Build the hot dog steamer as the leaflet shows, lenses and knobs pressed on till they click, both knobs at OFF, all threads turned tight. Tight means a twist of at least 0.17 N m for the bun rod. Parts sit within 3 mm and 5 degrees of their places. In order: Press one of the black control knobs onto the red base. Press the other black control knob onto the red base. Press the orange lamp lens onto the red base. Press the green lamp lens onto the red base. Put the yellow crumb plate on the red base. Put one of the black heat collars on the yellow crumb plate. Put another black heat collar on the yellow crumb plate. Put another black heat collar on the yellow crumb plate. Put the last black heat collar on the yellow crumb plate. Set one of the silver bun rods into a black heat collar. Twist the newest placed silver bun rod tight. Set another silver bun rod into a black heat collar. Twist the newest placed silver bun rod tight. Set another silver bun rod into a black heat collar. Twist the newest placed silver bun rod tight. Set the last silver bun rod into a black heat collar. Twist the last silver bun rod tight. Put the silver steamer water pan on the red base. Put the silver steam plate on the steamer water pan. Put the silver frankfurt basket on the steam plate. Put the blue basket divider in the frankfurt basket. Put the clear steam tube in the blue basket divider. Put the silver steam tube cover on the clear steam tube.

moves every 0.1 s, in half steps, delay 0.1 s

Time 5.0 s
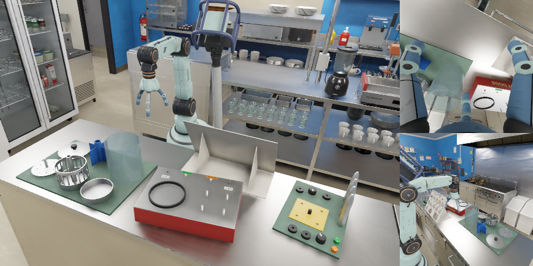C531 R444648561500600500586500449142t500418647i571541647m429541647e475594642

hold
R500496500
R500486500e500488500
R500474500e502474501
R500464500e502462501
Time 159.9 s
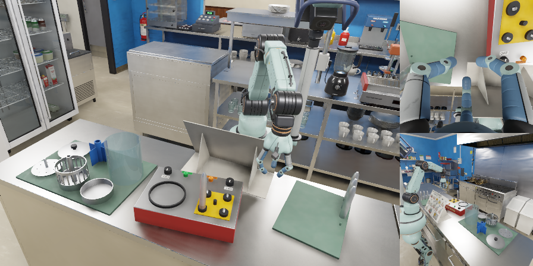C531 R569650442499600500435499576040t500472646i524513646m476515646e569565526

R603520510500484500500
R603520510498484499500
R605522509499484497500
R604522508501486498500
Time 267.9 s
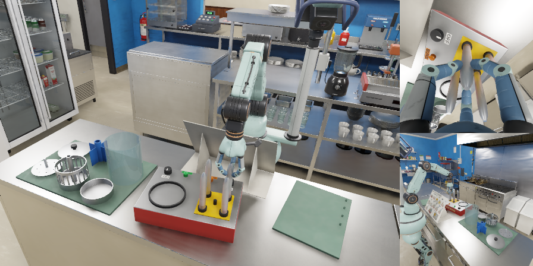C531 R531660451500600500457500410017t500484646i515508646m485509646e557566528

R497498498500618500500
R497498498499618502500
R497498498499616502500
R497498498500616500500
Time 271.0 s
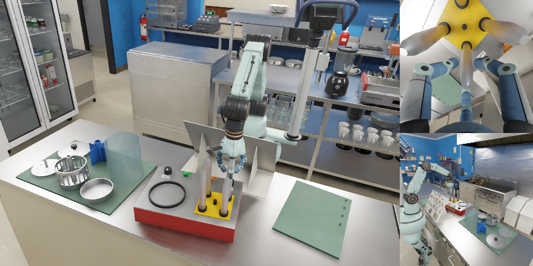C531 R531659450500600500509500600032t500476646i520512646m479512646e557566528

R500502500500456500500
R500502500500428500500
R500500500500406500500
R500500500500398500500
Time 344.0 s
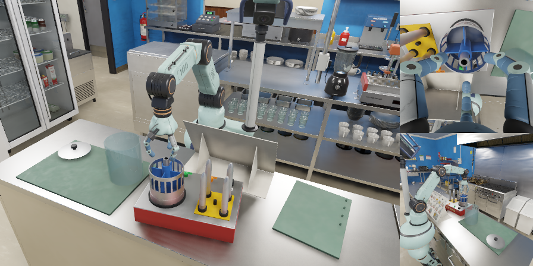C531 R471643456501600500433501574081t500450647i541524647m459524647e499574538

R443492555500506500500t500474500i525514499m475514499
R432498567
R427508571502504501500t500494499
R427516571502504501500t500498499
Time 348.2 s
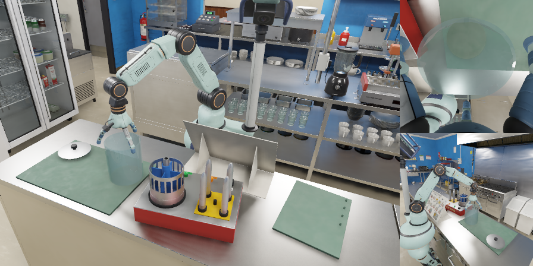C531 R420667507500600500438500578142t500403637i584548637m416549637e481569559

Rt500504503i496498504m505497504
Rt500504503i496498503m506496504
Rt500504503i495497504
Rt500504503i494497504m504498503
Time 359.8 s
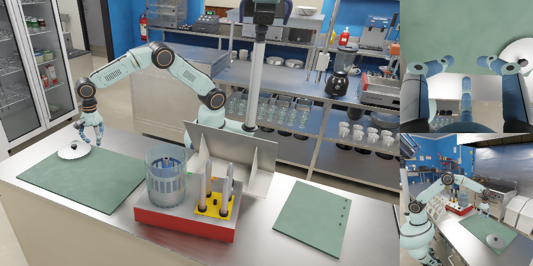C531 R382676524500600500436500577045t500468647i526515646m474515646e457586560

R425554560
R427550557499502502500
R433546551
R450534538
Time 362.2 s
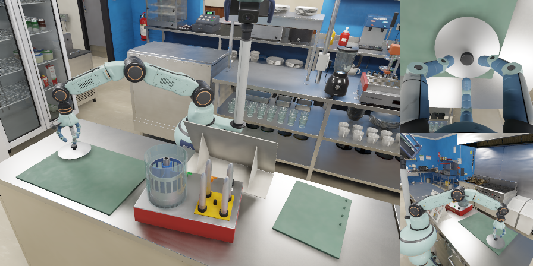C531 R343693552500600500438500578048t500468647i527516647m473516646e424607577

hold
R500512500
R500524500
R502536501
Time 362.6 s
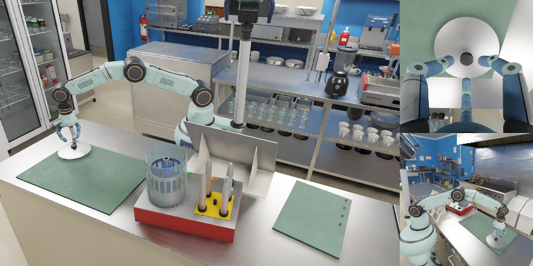C531 R343694552500600500438500578048t500468647i527516647m473516646e424607577

R502540501
R499538502
R499526502
R500514500
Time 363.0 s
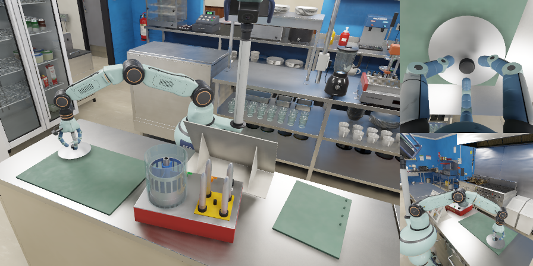C531 R343702553500600500438500578048t500468647i527516647m473516646e422610576

hold
hold
hold
Rt500505500i496497500m504498500
hold
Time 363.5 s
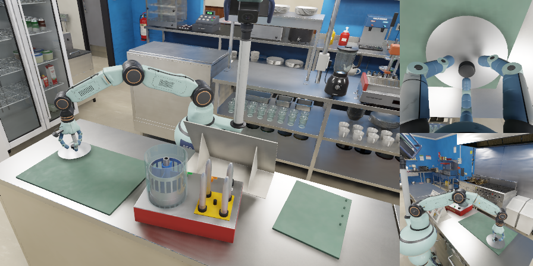C531 R343704553500600500438500578048t500468647i527516647m473516646e422611576

Rt500505500i495497500m504498500
Rt500505500i495497500m504497500
Rt500505500i495497500m504497500
Rt500505500i495497500m504498500
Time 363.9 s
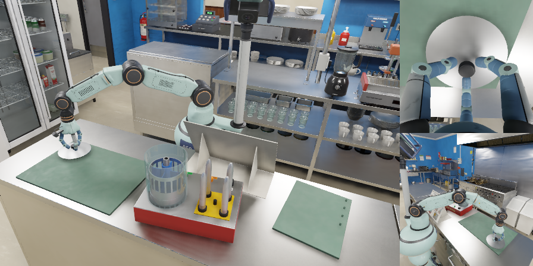C531 R343704553500600500438500578036t500474646i522513647m477513647e422611576

Rt500505500i495497500m504498500
Rt500505500i499500500m504498500
Rt500499500m502499500
Rt500507496i488493494m510494495
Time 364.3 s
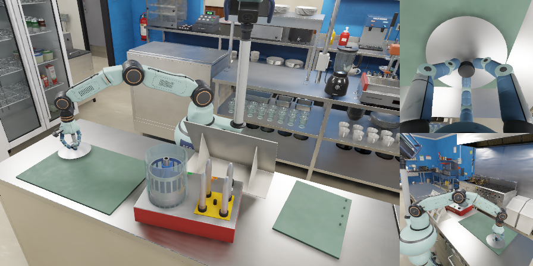C531 R343703553500600500438500578027t500479647i519511647m481511647e422611576

Rt500514493i480488489m517490490
Rt500515493i479488488m518489489
R500496500i481489489m518490490
R500484500
R504466498
R518454488
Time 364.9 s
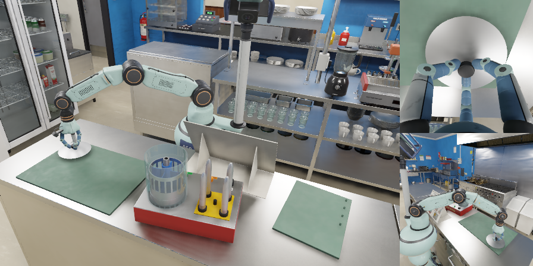C531 R343702553500600500437500578023t500480646i517510646m482510646e422611576

R535444473500498500500t500515493i480488488m519490489
R554440460t500517491i478486486m521488487
R569438448500498500500t500519490i476485484m524487485
R576442443500496500500t500520490i474484483m524486485
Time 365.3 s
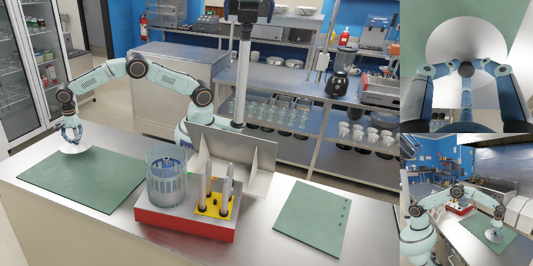C531 R350691547500600500437500578023t500480646i517510646m483510646e429600574

R577442441
R578442442501496498500
R577444444
R577444441499496497500
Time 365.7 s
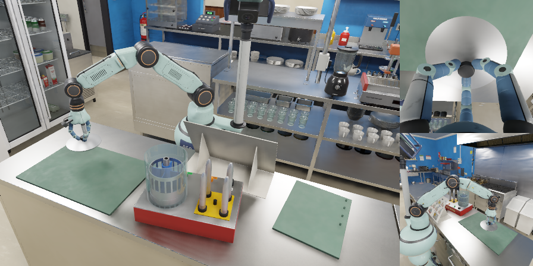C531 R367679535499600500435499576023t500481646i516510646m483510646e441586570

R579446440
R577448444500498500500
R578446442500496500500
R578446442
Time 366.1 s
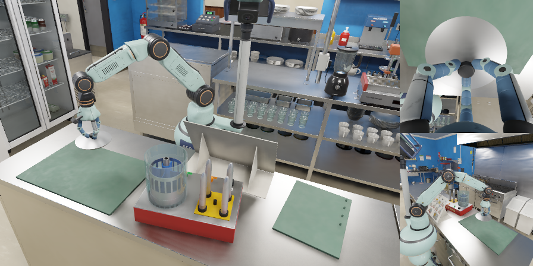C531 R384667522499600500433499574023t500481646i516510646m483510646e454576567

R578446442499496497500
R576448443
R577448441500496500500
R578448442500496500500
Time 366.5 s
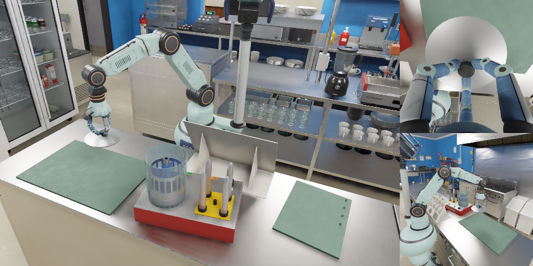C531 R401656510500600500431500573023t500481646i516510646m483510646e464571566

R581448442
R578448442499496497500
R578448439
R579450440500496500500
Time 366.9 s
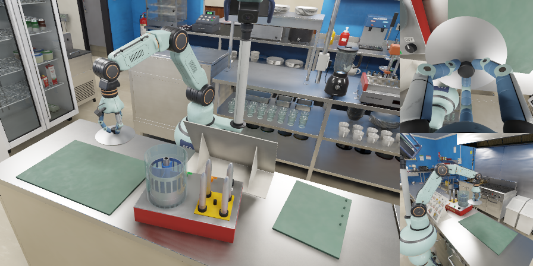C531 R418645497500600500429500571023t500481646i516510646m483510646e473568564

R579456440500496500500
R585460437
R582470437498498499500i475483483
R586478435498496499500
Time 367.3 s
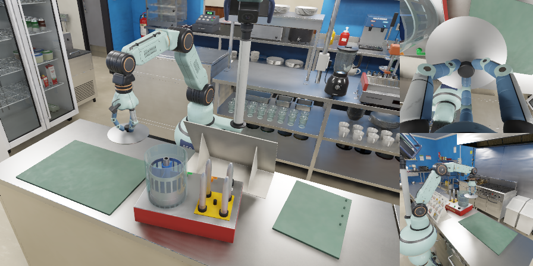C531 R436635484499600500428499569023t500481646i516510646m483510646e479568559

R588484435
R587494433501498498500
R587500433501496498500
R585504437
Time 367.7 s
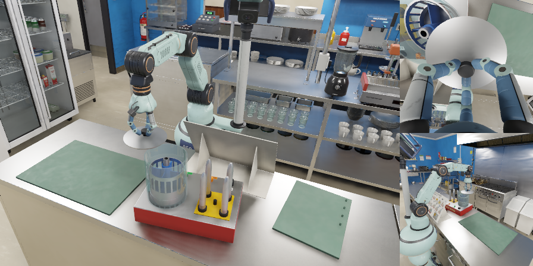C531 R454632470500600500426500567023t500481646i516509646m483510646e485571552

R574506444
R559506456
R536504472498498499500
R517500485
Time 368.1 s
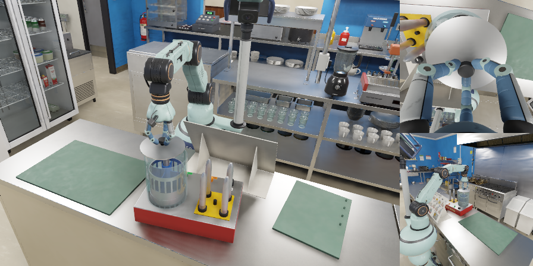C531 R471633458500600501425499566023t500481646i516509646m483510646e490578542

hold
hold
hold
R498512499497500501500
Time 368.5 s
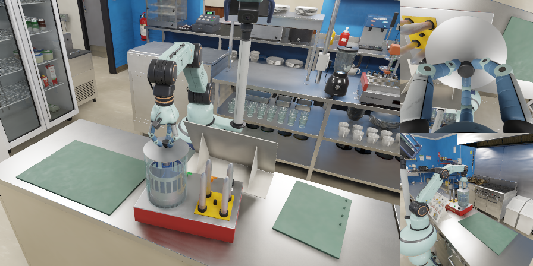C531 R473633456500600500425500566023t500481646i516509646m483510646e490579541

R497522498496500502500
R497522498
R500518500
R500518500
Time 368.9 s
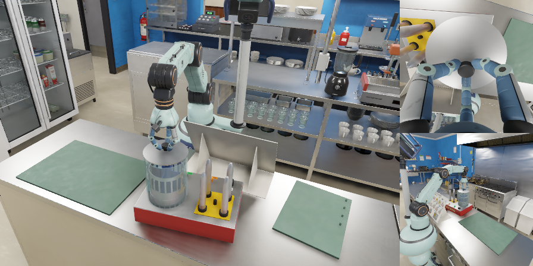C531 R473637455499600498425501566023t500481646i516509646m483510646e490578542

R500514500
R500508500
hold
hold
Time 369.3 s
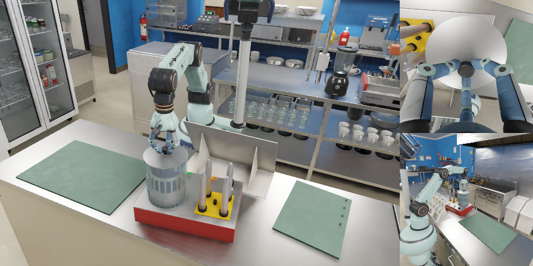C531 R473640455499600498425501566023t500481646i516509646m483510646e490578542

Rt500511496i487491493m513493494
Rt500499500i499500500m501500500
Rt500498500i502501500m498501500
R500498500t500496500i503502500m497502500
R500484500t500490500i510506500m491505500
R499468502t500483500i515509499m485509500
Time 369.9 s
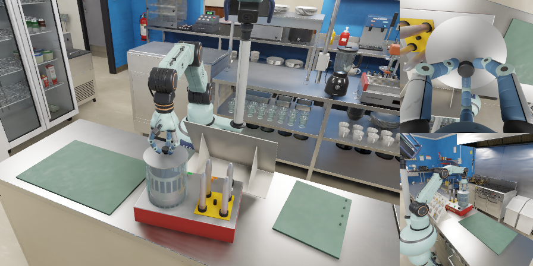C531 R473639455499600498425501566030t500476646i520511647m480512646e490578542

R503464507t500488500i512507500m489507500
R507468515
R517472536
R527472560
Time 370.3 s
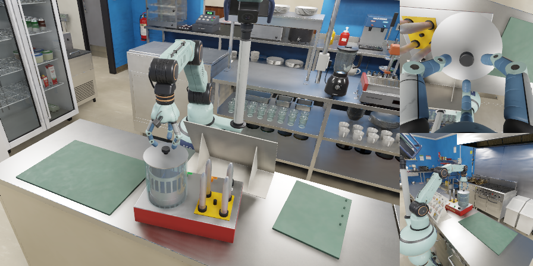C531 R474632457499600498425501566059t500462646i533519647m468519646e491577543

R537468581
R540468590503500499500
R542468591
R538470582504500498500
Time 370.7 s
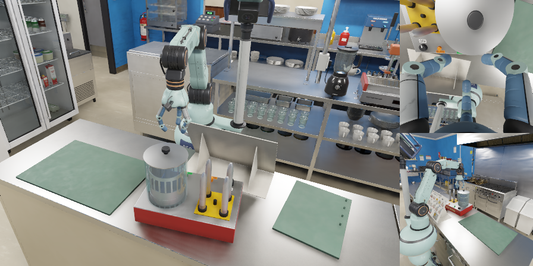C531 R481626475499600499425500566059t500462646i533519647m467519646e495565559

R529478564
R519486540
R509494518
hold
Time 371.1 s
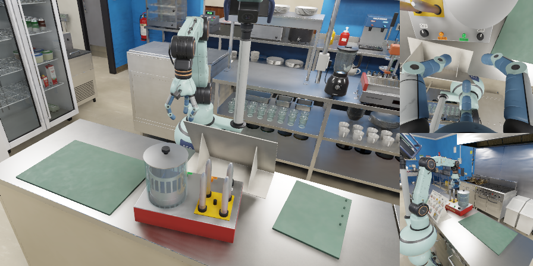C531 R487621487500600499425500566059t500462646i533519647m467519646e498558573

R500500500
hold
hold
hold
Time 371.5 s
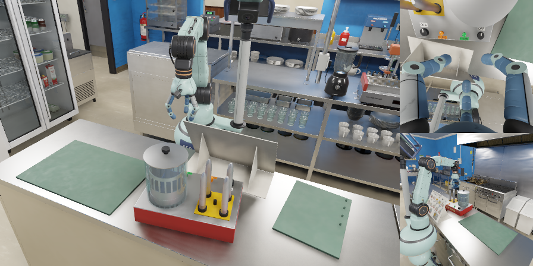C531 R487621487500600500425500566059t500462646i533519647m467519646e498558574

hold
hold
hold
hold
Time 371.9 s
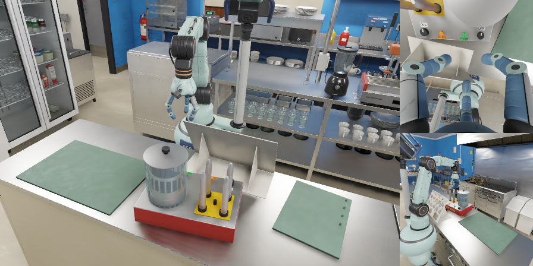C531 R487621487500600500425500566059t500462646i533519647m467519646e498558574

hold
hold
hold
hold
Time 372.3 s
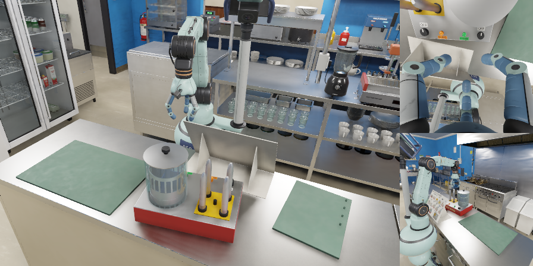C531 R487621487500600500425500566059t500462646i533519647m467519646e498558574

done
